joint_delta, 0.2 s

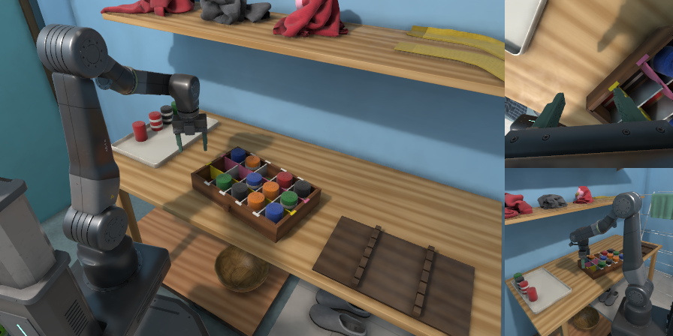R joints 7 19 95 0 65 -27, 458 -111 132, 2 0 -100, 34 -94 0, 74. Torso joints 322. Base. Camera -441 -540 768, 78 19 -60, 24 -97 1

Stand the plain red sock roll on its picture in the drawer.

R433517477503499566500 B500500500
